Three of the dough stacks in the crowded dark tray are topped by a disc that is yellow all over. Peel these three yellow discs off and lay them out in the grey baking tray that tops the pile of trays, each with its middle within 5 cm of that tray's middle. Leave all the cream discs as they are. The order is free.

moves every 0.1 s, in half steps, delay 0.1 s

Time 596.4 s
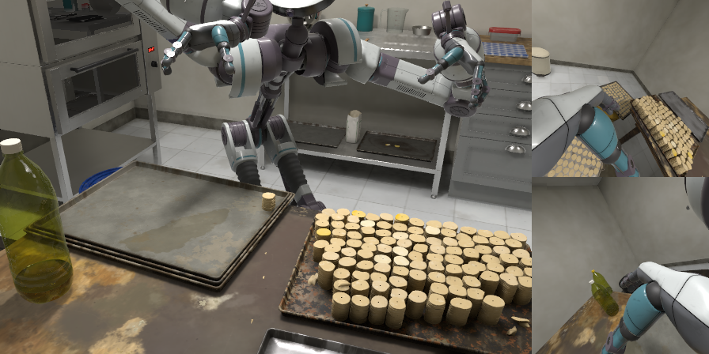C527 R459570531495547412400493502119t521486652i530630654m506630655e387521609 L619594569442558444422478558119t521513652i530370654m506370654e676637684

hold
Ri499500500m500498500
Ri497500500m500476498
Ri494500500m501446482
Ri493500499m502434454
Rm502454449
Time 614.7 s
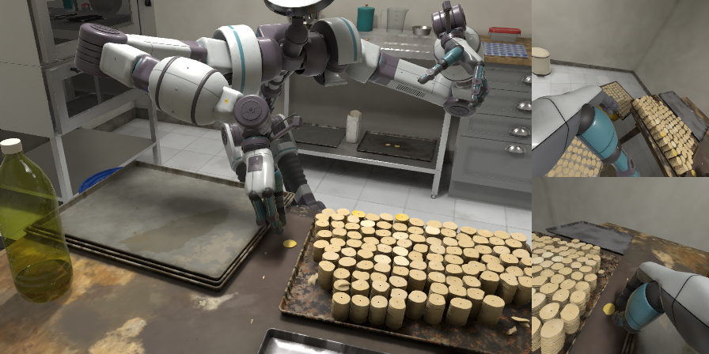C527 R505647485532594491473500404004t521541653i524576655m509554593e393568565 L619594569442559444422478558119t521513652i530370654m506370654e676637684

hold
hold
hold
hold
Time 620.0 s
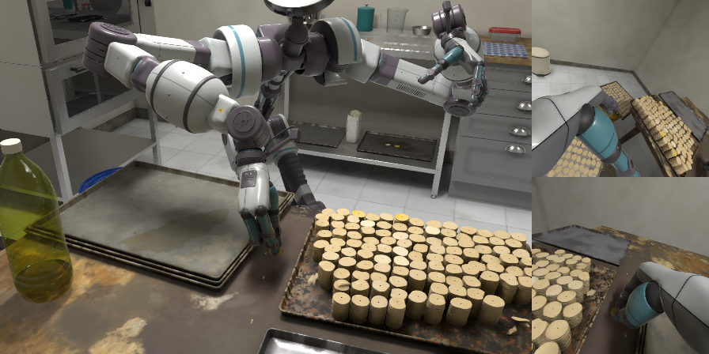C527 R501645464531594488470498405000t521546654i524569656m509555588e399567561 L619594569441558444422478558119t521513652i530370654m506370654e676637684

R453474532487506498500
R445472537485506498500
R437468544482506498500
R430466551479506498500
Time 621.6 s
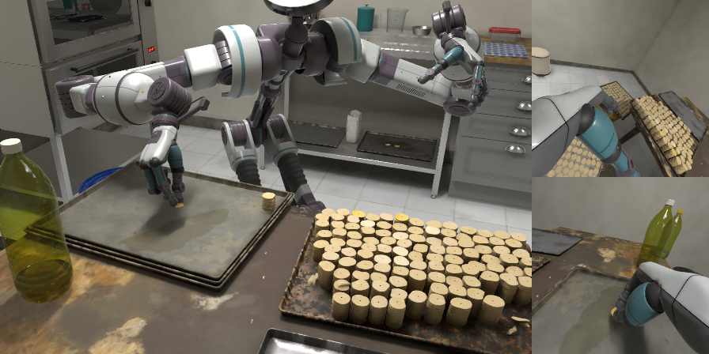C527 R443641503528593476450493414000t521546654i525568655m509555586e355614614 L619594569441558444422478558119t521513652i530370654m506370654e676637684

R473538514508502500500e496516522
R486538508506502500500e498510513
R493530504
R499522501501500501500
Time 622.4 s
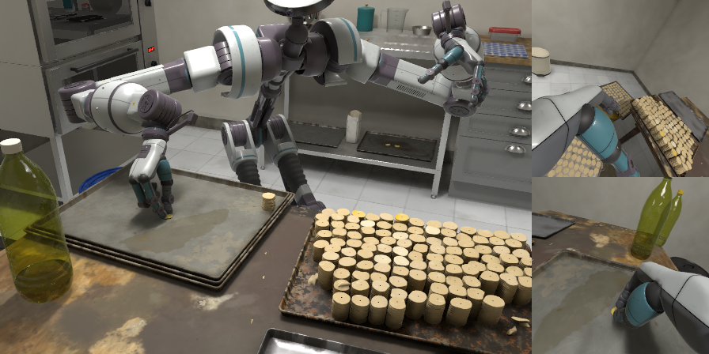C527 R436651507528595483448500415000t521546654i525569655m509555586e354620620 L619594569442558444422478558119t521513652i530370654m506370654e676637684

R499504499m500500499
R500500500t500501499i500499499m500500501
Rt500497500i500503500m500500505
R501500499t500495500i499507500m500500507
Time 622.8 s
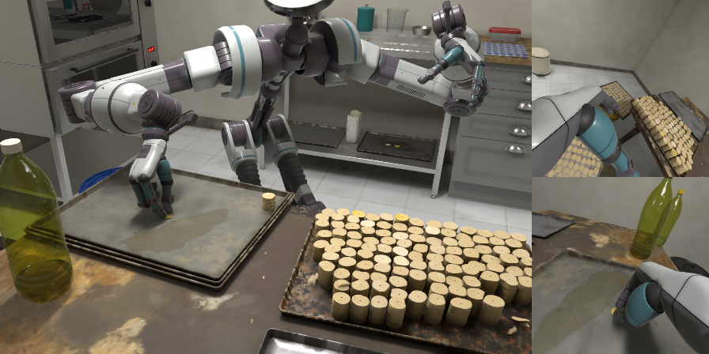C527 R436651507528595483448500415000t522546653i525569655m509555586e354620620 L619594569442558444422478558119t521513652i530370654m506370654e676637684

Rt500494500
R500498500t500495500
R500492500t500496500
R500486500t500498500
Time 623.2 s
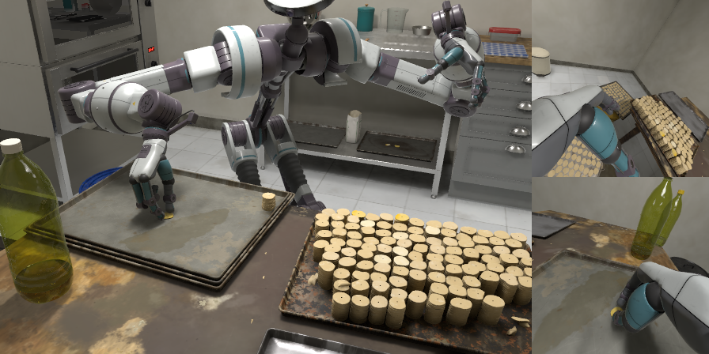C527 R436651507527595483448500415004t521540653i524575655m509555593e354620620 L619594569442559444422478558119t521513652i530370654m506370654e676637684

R503478500t500501500
R507472499497498500500t500501500
R517468498494496500500
R528468498494494500500
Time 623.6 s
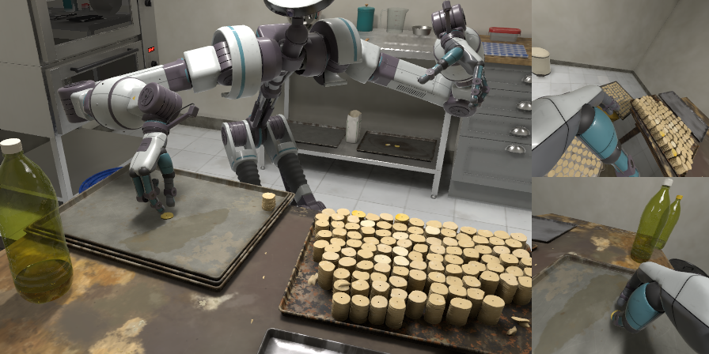C527 R437647507528594482448499414005t521540653i524575655m509555593e354619619 L619594569442558444422478558119t521513652i530370654m506370654e676637684

R543472496492492500500
R557478494487488501500
R567480493484486501500
R572480493483486502500
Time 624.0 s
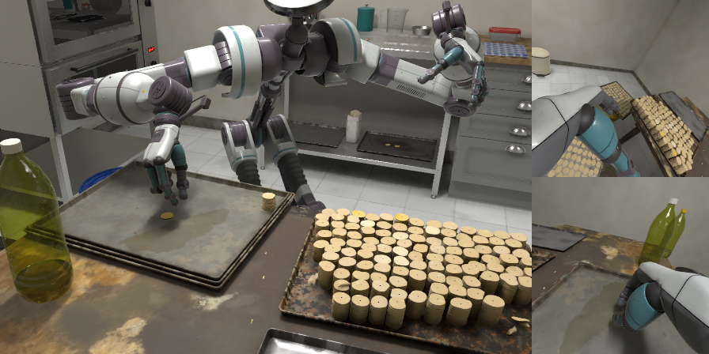C527 R447640506529593477455492411004t521540653i524575655m509555593e355615615 L619594569442559444422478558119t521513652i530370654m506370654e676637684

R580478492482484501500
R588474492479482501500
R595474491479480501500
R602474490479478501500
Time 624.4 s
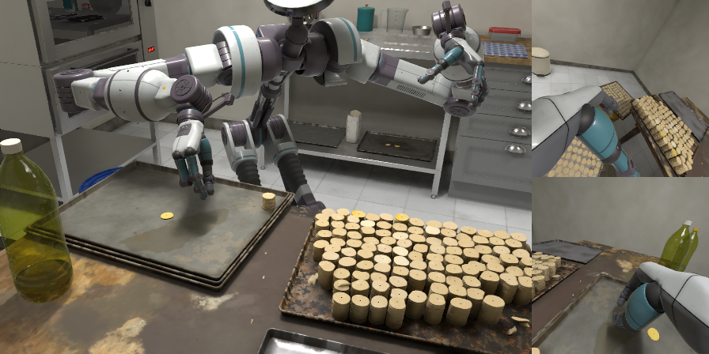C527 R465635503530590468466478408004t521540653i524575655m509555593e357606606 L619594569442559444422478558119t521513652i530370654m506370654e676637684

R607482489484478501500
R608490487492478500500
R608496485496476498500e554426429
R608500485499476499500e560436429
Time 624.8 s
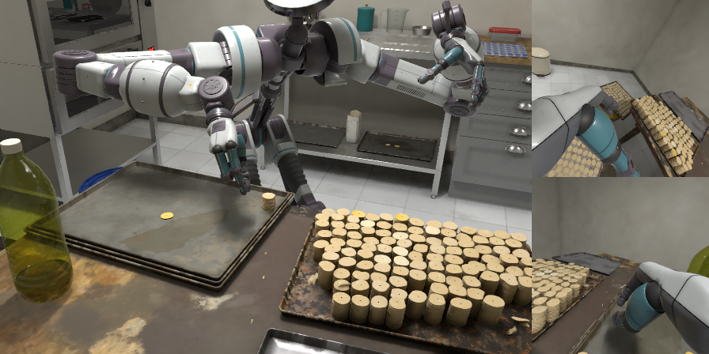C527 R487631501535587465481469407004t521540653i524575655m509555593e365589592 L619594569442559444422478558119t521513652i530370654m506370654e676637684

R608502485506478500500
R610500483511478503500
R611500482517478506500
R610500480521478508500
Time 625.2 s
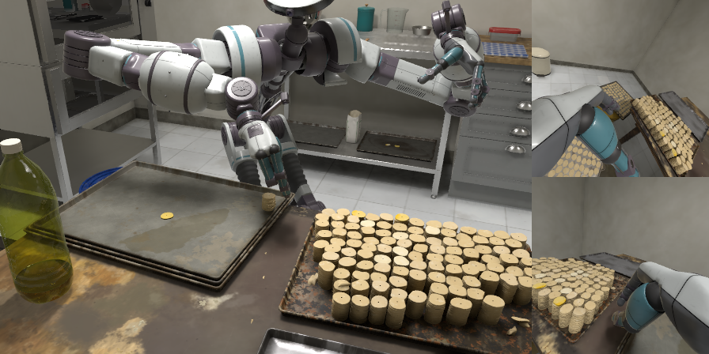C527 R511632498538589475498474403004t521540653i524575655m509555593e380573576 L618594569442559444422478558119t521513652i530370654m506370654e676637684

R603500482524478508500
R593502483521480508500
R581500485517484506500
R570502487515486505500e572474466
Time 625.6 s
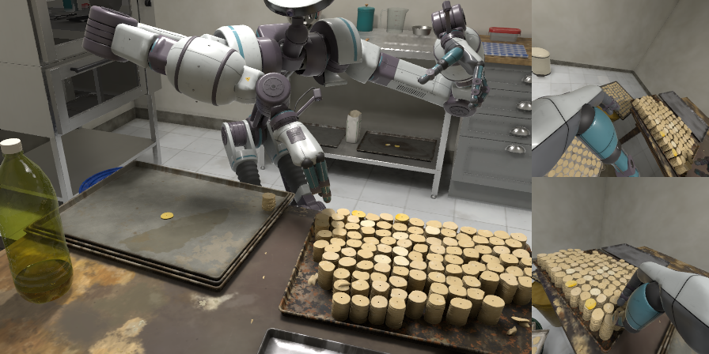C527 R529633495535593493512488401004t521540653i524575655m509555593e401558563 L619594569442559444422478558119t521513652i530370654m506370654e676637684

R556506490511488503500
R541512492510492502500
R524514494506496500500
R513510496503498500500
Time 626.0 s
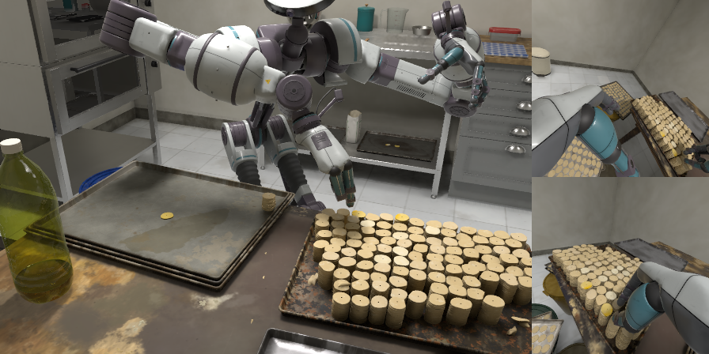C527 R542635493532595506521499402004t521540653i524575655m509555593e414553557 L619594569442559444422478558119t521513652i530370654m506370654e676637684

R506506500
hold
R500502500
hold
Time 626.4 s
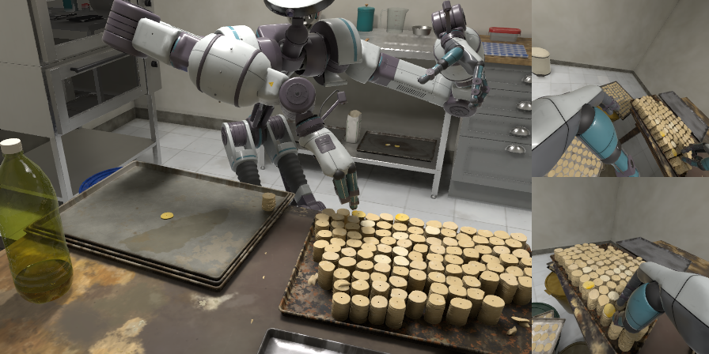C527 R544636493532595507522500402004t521540653i524575655m509555593e416553556 L619594569442558444422478558119t521513652i530370654m506370654e676637684

R501502499
R507504499
R514508498
R523516495
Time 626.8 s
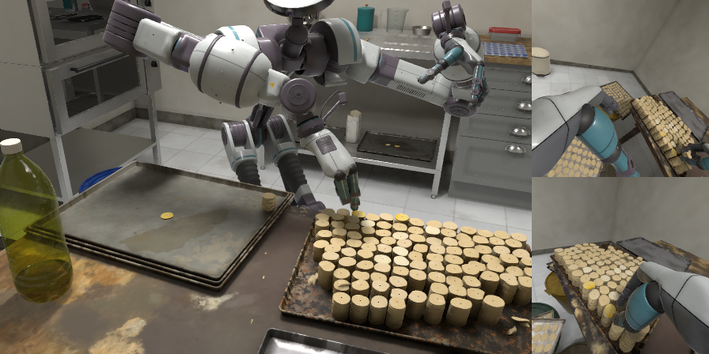C527 R545637493532595507522500402004t521540653i524575655m509555593e417554556 L619594569442559444422478558119t521513652i530370654m506370654e676637684

R527520494500502500500
R521522497
R513522499
R506518500
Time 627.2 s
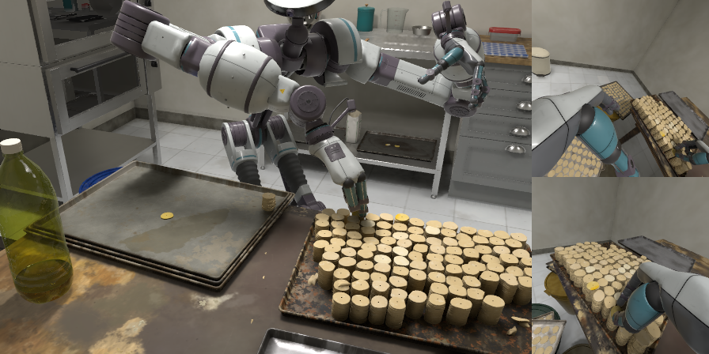C527 R549641492532595507521500402004t521540653i524575655m509555593e422554553 L619594569442559444422478558119t521513652i530370654m506370654e676637684

R501512499
R500510500
hold
hold
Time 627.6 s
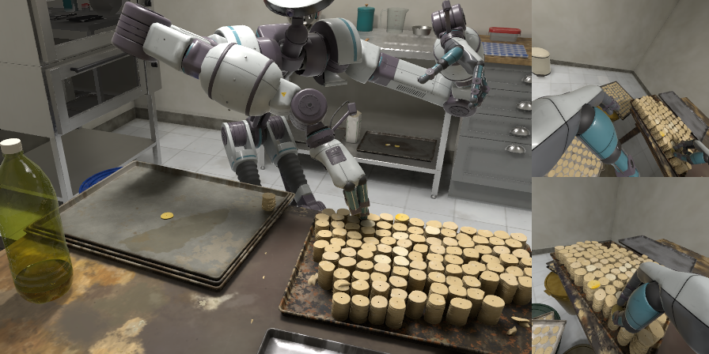C527 R550643492532595507521500402003t522541653i524576655m509555593e423555552 L619594569442558444422478558119t521513652i530370654m506370654e676637684

hold
Rt498499501
Rt499501500i501497500
R500502500t499504500i501495500
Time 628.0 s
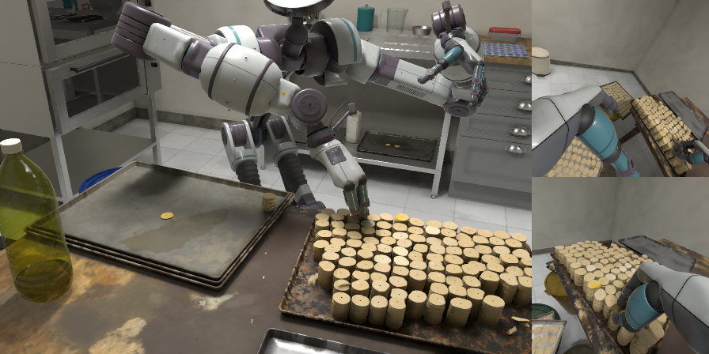C527 R550643492532595507521500402003t522542653i524576655m509555593e423555552 L619594569442558444422478558119t521513652i530370654m506370654e676637684

R499500499t499504500
Rt499504500i500495500
Rt499500500i500498500
R500498500t499501499m500500499
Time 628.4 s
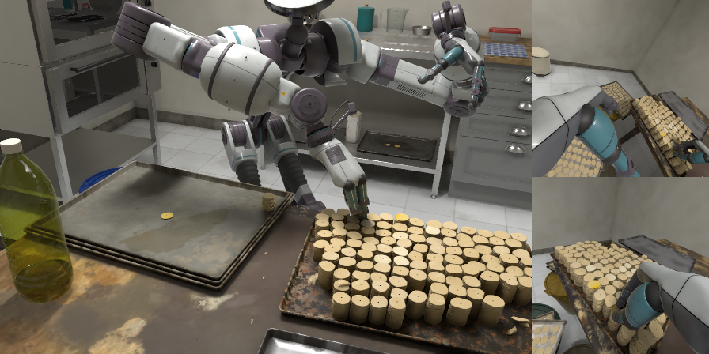C527 R550642492532595507521500402000t522544654i524572656m509555593e423555552 L619594569442558444422478558119t521513652i530370654m506370654e676637684

R500496500i500499499m500500498
R500492500
R500486500m500500498
R500482500
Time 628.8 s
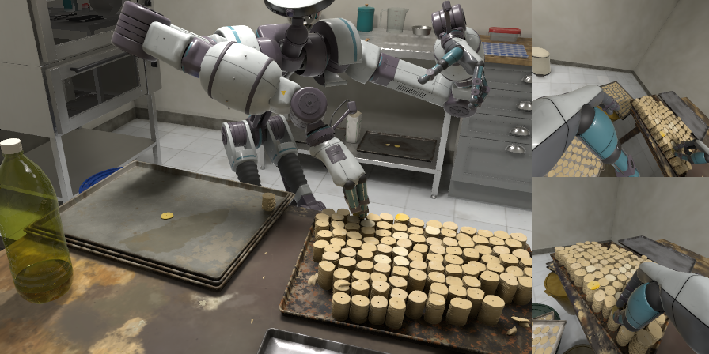C527 R550641492532595507521500402000t521544653i524571655m509555591e423554553 L619594569442559444422478558119t521513652i530370654m506370654e676637684

R500480500
R500482500
R500486500
R500492500
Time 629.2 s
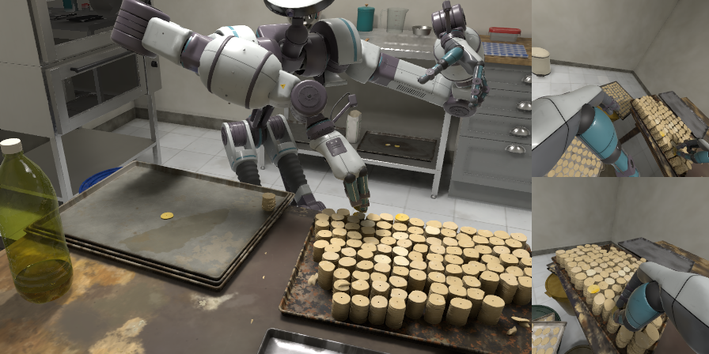C527 R550637492532595507521500402000t521544653i524571655m509555590e423552554 L619594569442558444422478558119t521513652i530370654m506370654e676637684

hold
hold
hold
R496492501500502500500t500502500i500498500
R489484502499504499500t500503499i500497499m500500498
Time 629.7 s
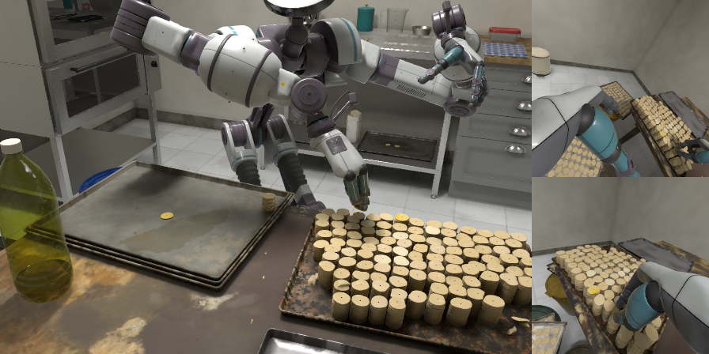C527 R550636492532595507521500402000t521544653i524571655m509555590e423552554 L619594569442559444422478558119t521513652i530370654m506370654e676637684

R476482506496508498500m500500497
R464486511494512497500m500500497
R451490512493516495500
R440496514490518495500m500500499
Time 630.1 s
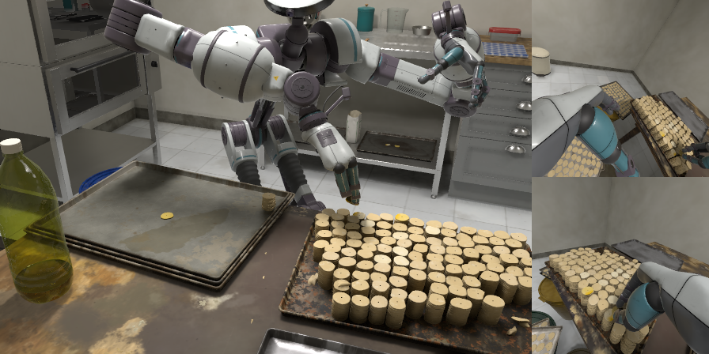C527 R544633494534594501514496401000t521544653i524571655m509555587e418551556 L619594569441558444422478558119t521513652i530370654m506370654e676637684

R430500518489522494500m500500499e431528525
R421500521489526494500e425538528
R411498522488528492500e424538535
R406500524485530492500e423540541
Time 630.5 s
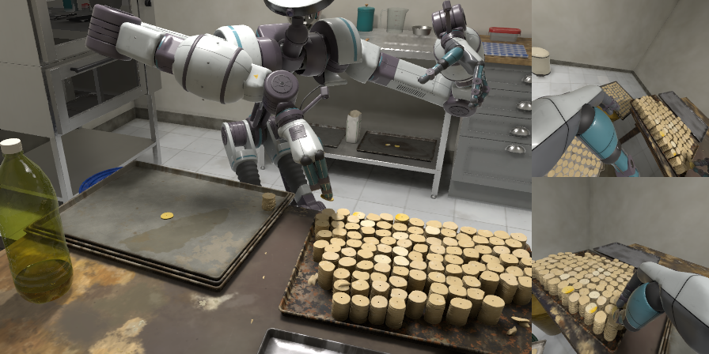C527 R528632497537592487496488401000t521544653i524571655m509555586e403557562 L619594569441558444422478558119t521513652i530370654m506370654e676637684

R401500526486534494500e426544541
R398500526489534494500
R394500524495536494500
R393504525500536497500
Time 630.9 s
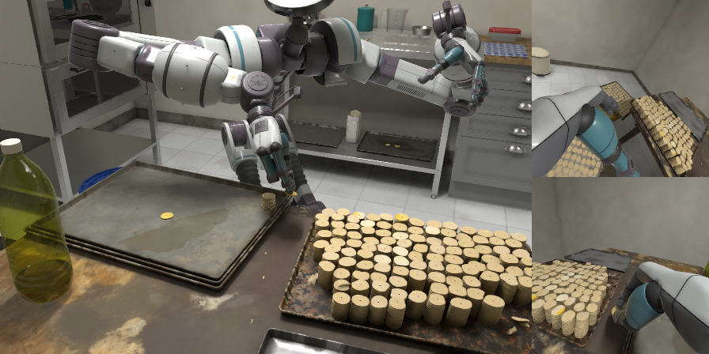C527 R510631501538588471475480405000t521544653i524571655m509555586e387566571 L619594569441558444422478558119t521513652i530370654m506370654e676637684

R393504525503536497500
R394506524504536499500
R394512521510536499500
R396522520514536501500
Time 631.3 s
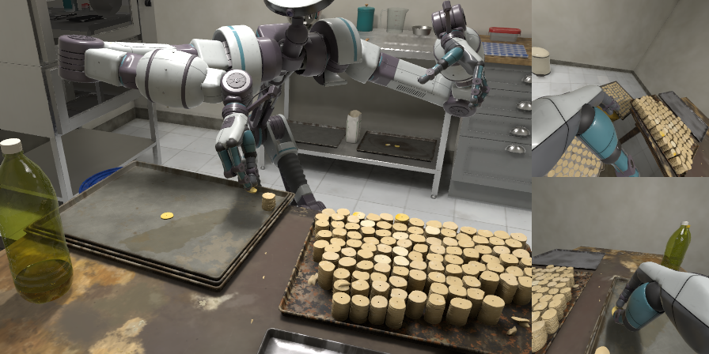C527 R487632506533587462451481415000t521544653i524571655m509555586e373577583 L619594569441558444422478558119t521513652i530370654m506370654e676637684

R399528520517534501500
R403530519518534502500
R407528517518532502500
R414526516517530501500
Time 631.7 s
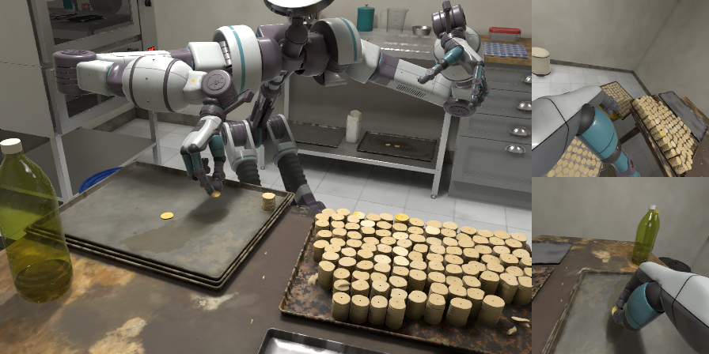C527 R466637510525590464431490428000t521545653i524571655m509555586e365589592 L619594569441558444422478558119t521513652i530370654m506370654e676637684

R422526515516528499500
R430526513514524501500
R446530509511518500500
R460534507508514500500
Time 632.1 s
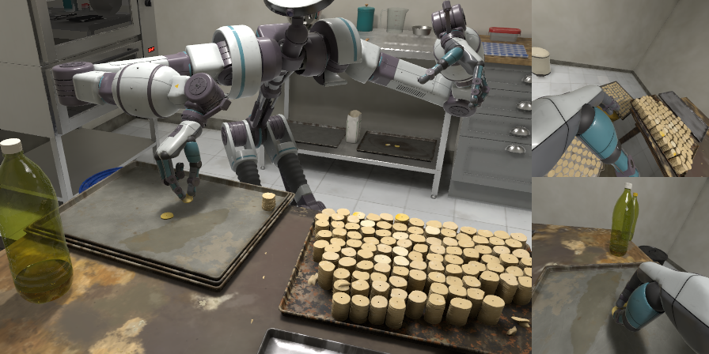C527 R447643514519593470417499444000t521545653i524571655m509555586e360600600 L619594569441558444422478558119t521513652i530370654m506370654e676637684

R476536503
R490534501503504503500
R497526500
R500518500
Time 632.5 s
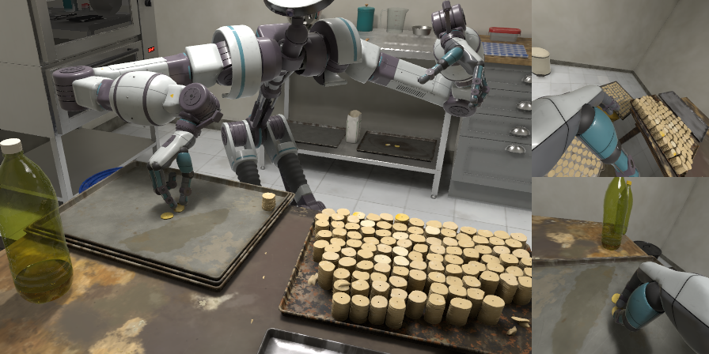C527 R443650515517594472414500449000t521545653i524571655m509555586e358604603 L618594569442558444422478558119t521513652i530370654m506370654e676637684

hold
hold
hold
hold
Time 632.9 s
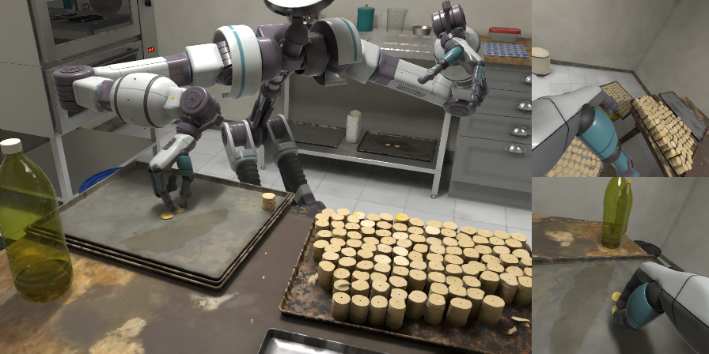C527 R443651515516594472414500449000t521545653i524571655m509555586e359604603 L619594569442558444422478558119t521513652i530370654m506370654e676637684

R500500500t500501500i500499500m500500501
R500498500t500498500i500502500m500500503
Rt500496501i499504500
Ri499505500m500500506
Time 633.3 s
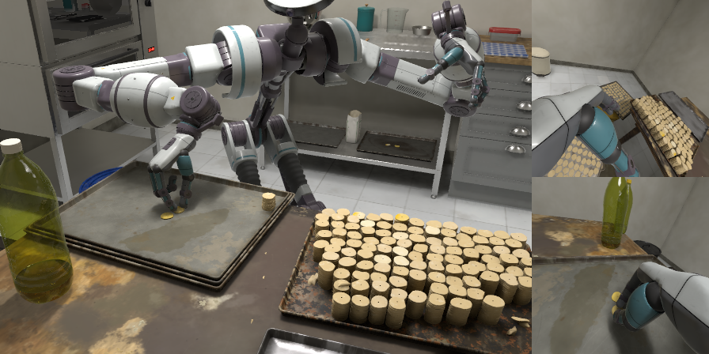C527 R443651515516595472414500449000t521544653i524572655m509555588e359604603 L619594569442558444422478558119t521513652i530370654m506370654e676637684

Rm500500503
R501494499i500501500m500500503
R501486499
R501478499
